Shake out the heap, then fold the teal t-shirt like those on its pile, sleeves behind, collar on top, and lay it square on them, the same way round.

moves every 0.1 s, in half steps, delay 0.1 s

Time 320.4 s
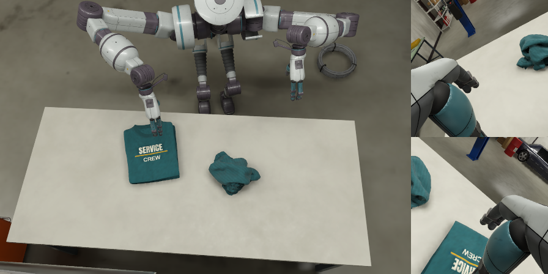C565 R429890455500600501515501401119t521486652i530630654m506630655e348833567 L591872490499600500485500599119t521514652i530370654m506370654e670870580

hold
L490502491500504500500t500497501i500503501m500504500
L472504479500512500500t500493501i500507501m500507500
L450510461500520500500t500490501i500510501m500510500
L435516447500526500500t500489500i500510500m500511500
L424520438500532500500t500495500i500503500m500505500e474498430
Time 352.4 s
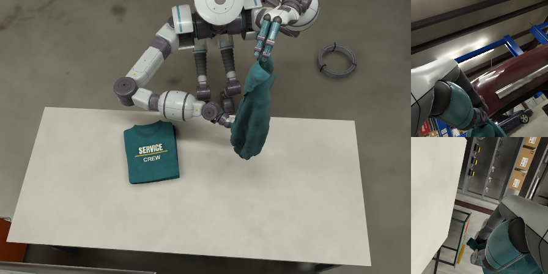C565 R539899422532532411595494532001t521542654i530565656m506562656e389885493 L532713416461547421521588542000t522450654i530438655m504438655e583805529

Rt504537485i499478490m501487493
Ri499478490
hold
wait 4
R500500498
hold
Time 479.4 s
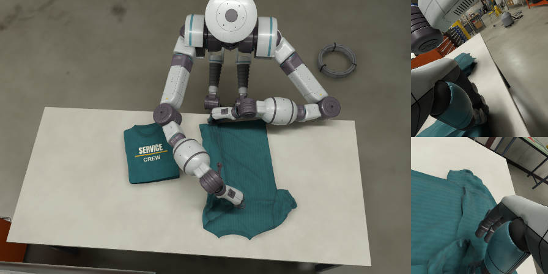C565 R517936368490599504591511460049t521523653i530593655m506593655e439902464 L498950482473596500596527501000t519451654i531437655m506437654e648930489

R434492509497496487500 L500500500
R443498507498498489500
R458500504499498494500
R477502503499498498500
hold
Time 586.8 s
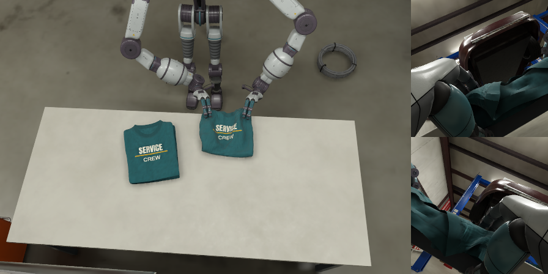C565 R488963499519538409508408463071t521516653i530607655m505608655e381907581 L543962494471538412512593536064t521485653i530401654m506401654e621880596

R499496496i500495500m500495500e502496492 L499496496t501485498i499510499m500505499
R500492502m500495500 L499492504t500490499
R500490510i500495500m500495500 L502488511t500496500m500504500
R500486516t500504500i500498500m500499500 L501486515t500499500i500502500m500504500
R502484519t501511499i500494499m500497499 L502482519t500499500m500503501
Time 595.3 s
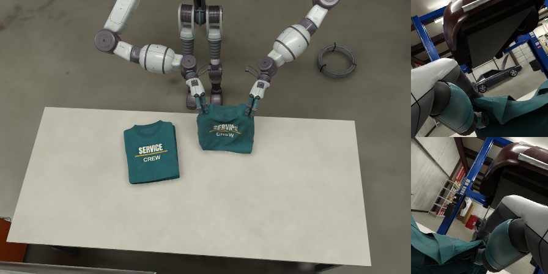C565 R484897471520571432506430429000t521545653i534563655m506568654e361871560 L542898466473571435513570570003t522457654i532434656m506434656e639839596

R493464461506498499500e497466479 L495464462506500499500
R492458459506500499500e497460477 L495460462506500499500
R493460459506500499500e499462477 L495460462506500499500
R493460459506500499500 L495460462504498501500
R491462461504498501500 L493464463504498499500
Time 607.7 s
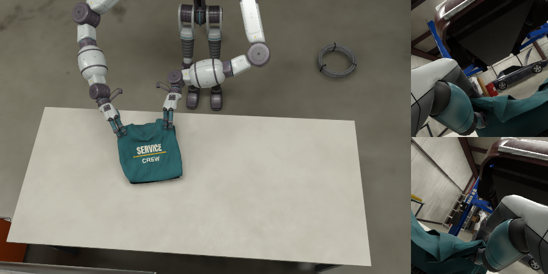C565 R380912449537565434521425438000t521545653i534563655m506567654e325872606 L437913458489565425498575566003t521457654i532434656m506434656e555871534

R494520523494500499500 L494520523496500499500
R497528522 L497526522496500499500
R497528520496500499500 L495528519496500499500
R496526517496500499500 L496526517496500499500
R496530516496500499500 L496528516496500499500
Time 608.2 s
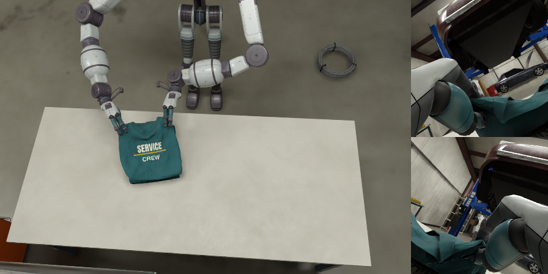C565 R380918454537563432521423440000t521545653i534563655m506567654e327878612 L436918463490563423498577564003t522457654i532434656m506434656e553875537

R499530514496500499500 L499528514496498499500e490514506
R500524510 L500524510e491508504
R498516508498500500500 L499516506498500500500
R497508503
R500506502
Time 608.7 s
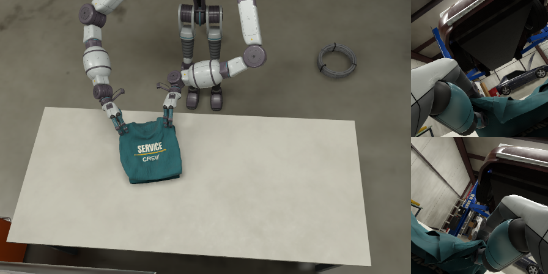C565 R379924457538561430520421442000t521545653i534563655m506567654e329883615 L436924466490561421498579561003t522457654i532434656m506434656e551878538

hold
hold
hold
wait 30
R499506504498500501500 L501506504498500500500
R499512506 L500512508
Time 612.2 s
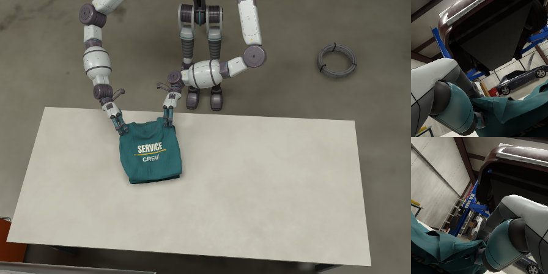C565 R379924457538561430520421442000t521545653i534563655m506567654e329883615 L436925466490561421498579561003t522457654i532434656m506434656e551879538

R500520510498500500500 L501520513498500500500
R499522512496500499500 L499522512496500499500
R499528514496500499500 L501528515496500499500
R497528514496500499500 L501528515496500499500
R495524511496500499500 L502524511496500499500e493510504
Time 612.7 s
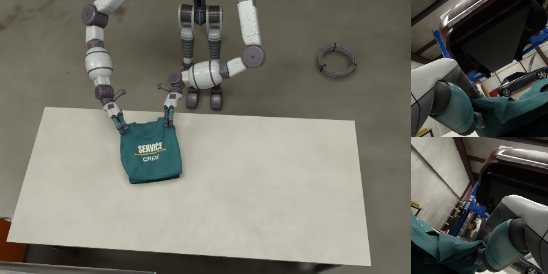C565 R379929460538559429520419444000t521545653i534563655m506567654e331887618 L436930469491559420499580559003t522457654i532434656m506434656e550882540

R497528512496500499500 L502526511496500499500e493508504
R498528510 L502528511e492512506
R498530508498500500500 L502528511498500500500e494514509
R498528508 L502528509e494514509
R498528508498500500500 L501528506498500500500e492514508
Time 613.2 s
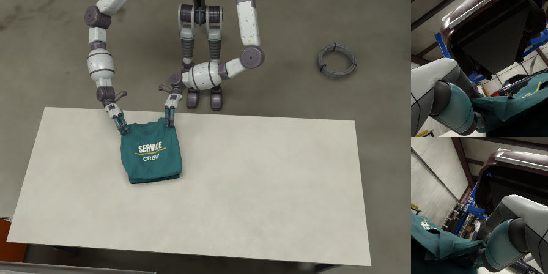C565 R378935462538557427520418446000t521545653i534563655m506567654e334891619 L436935471491557418499582557003t522457654i532434656m506434656e549885542

R496526507 L501528506e492514508
R499528506498500500500 L501526506498500500500e492512508
R499522504 L501522506e494510507
R500516502 L501516504
R500508502 L501510502
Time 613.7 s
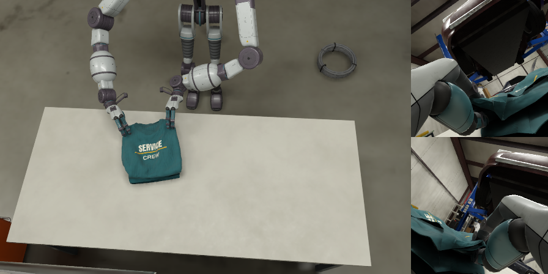C565 R378942464538555426519417448000t521545653i534563655m506568654e337894619 L436943473491555417500583556003t522457654i532434656m506434656e547888544

hold
hold
hold
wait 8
Rt503524491i495484493 L500498500t502474491i497519492m500510495
R500496500t502513495i496494497m500500498 L500496500t501485494i498505497m500501497
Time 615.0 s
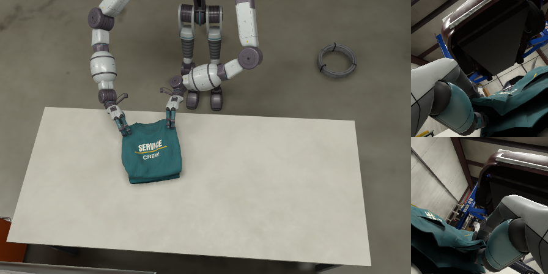C565 R378943464538555426519417448000t521545653i534563655m506568654e337895620 L436944474491556417500583556003t522457654i532434656m506434656e547889545

R500496498t501496499i497511500m500511500 L500496498t500502498i498491499m500488499
R500494498t501487500i498521500m500514500 L500496498t500512499i498483499m501484499
R501496496t501484500i498520500m500516500 L501494496t500515501i499481500m500484500
R501494496i499514499m500509500 L501494496t500512501i499487499
R501494496t500494500i499504499 L499494496t500504500i500496499m500496500
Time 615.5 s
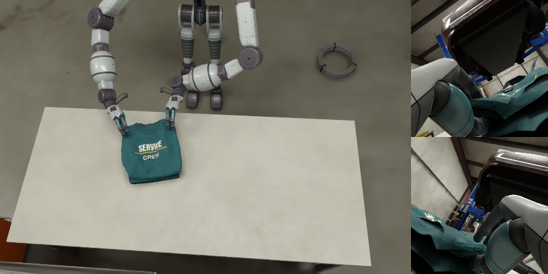C565 R378942464538555426519417448030t521533653i530583655m506584654e337894619 L436942473491556417500583556031t521467653i530415655m506416655e547889544

R501494496m500500501 L499496498t500501500i500501499
R501494496 L499494496m500501500
R501494496 L501494496
R500494502t500501501 L500494502i500501500
R498492510 L500494510t500499500
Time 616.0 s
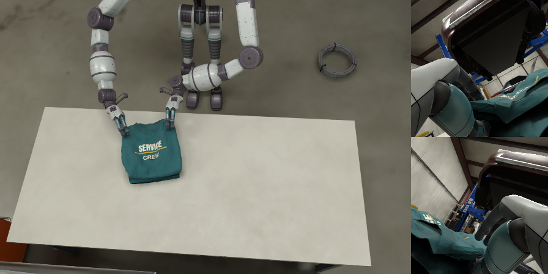C565 R378941463538555426519417448035t521529653i529585654m506585655e337894619 L436941472491556417500583556035t521470653i530414654m506415655e547888544

R493496519t500502500 L499496520
R492498525 L500498527e501502502
R490500531 L498500533e501502502
R490500534 L498498534e501504504
R487500538 L499500539e504510507
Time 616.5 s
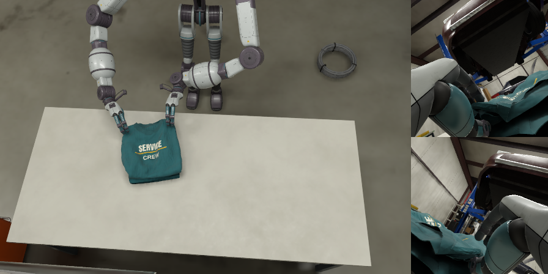C565 R376940467538555426519417448033t521531653i529585654m506585655e334893623 L436940477491556417500583556034t521469653i530415654m506415655e548888544

R487498538 L500498541e504510507
R486496540 L500496543e504510507
R486492542 L498492543e502508507
R483488543 L497488545e502506507
R483484545 L499484547e504506507
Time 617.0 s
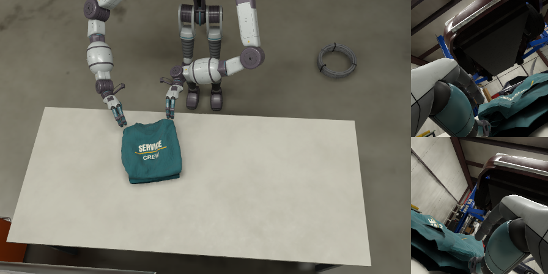C565 R373939478538556426519417448033t521531653i529585654m506585655e330890633 L436939488491556417500583556033t521469653i530415654m506415655e549890546

R485476544 L499476547e505502505
R485470544 L499470545e505502503
R487462538 L499460539e504498499
R488460534 L500458535e503496497
R491460527 L497458528e501492494
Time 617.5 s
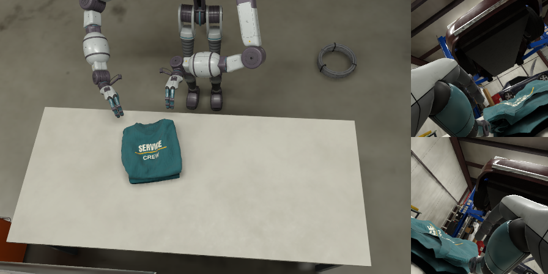C565 R369931490538556426519417448033t521531653i529585654m506585655e325884644 L436932500491556417500583556033t521469653i530415654m506415655e551891547

R493460519 L497462522
R495468513 L499470514
R496480509 L500480508e506510508
R499488504 L501488502e506512510
Le502508507
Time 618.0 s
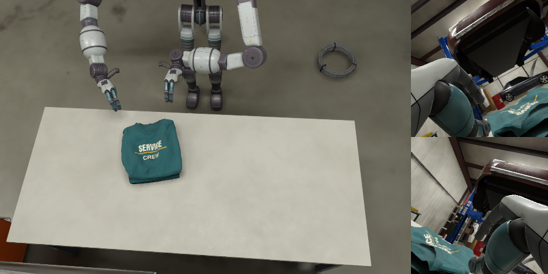C565 R368923494538556426520417448033t521531653i529585654m506585655e321878650 L435924505491556418500583556033t521469653i530415654m506415655e552890547

hold
L500502500
hold
hold
Lt505498500i501495501m500499500
Lt534484498i502471500m500485504
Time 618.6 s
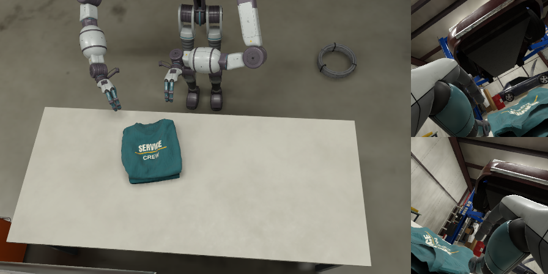C565 R368923494539555426520417448033t521531653i529585654m506585655e321877650 L436923505491556417500583556033t521469653i530415654m506415655e553891548

Lt558459483i504442490m500448503
Lt558437462i506425473m500415484
Lt527427447i505444471m501420471
Lt495440453i503472480m501448468
Lt482465472i502489490
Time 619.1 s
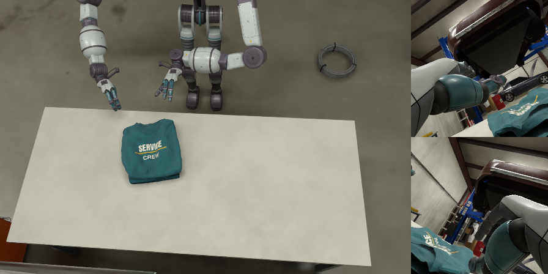C565 R368923494539555426519417448033t521531653i529585654m506585655e321877650 L436923505491556417500583556054t588420629i535345639m505345652e553891548

Lt485486491i501492492
Lt492496499
Rt505502500i501505501m500501500
Rt534516498i502523501m500515504 Lt498499500
Rt558541483i504556491m500542504
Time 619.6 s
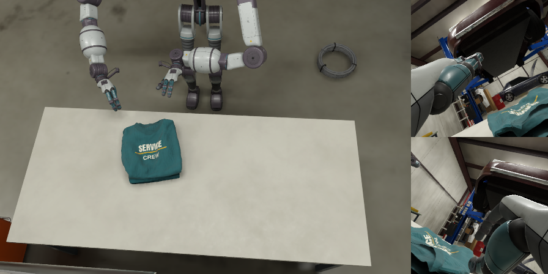C565 R368923494539555426519417448033t522531653i529585654m506585655e321877650 L436923505491556417500583556035t573372592i537323620m506311626e553891548

Rt558562462i507579470m500579488
Rt527572447i506564467m501580473 Lt501500500
Rt495560453m501552474
Rt482536472i501512488m501519486 Lt499500500
Rt486514490m500511489 Lt496499501
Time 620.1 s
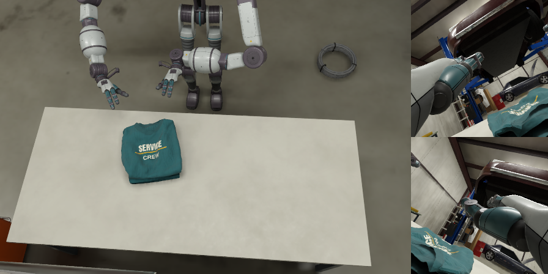C565 R368923494539555426519417448042t588613601i537673624m506678637e321877650 L436923505491556417500583556035t575373591i537323620m506311626e553891548

Rt493504499m500508492
R502502492501502502500t497501501 L498502491502500500500t497499500
R510504478505504503500 L496504474506498499500t501500500
R518508459511504507500t499500500 L494508455513496499500t501500500e492492492
R524512442515506508500 L492510438517494498500e489486487
